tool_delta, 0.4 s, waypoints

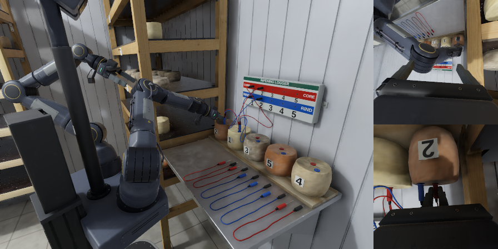R 204 383 1072, 82 49 30, -35 1 94, 12. L -268 112 862, 82 58 -5, 6 1 100, 110. Base. Camera 1404, -2 36 93, 100 5 0

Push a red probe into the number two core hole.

R499499499500501500515 L500500500 B500500500
